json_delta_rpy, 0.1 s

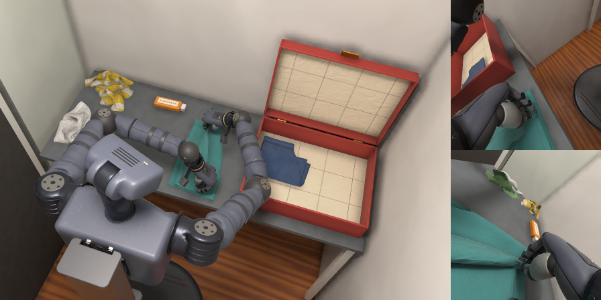R 668 -51 40, 17 20 -97, 15 96 22, 0, tips 15 37 125, 22 52 126, 1 52 127, -13 47 122, -28 49 109. L 386 -114 48, 1 28 -96, -8 96 28, 0, tips 14 -43 124, 26 -51 125, 5 -55 126, -13 -47 122, -28 -48 109. Base. Camera -348 -343 1484, 54 11 -83, 30 -95 7

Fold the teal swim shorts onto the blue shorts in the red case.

{"right": {"position": {"x": -0.1, "y": 0.7, "z": -0.8}, "rotation": {"roll": -0.4, "pitch": 0.0, "yaw": 0.0}}, "left": {"position": {"x": 0.1, "y": 1.4, "z": -3.2}, "rotation": {"roll": -1.1, "pitch": 0.1, "yaw": 0.0}}}
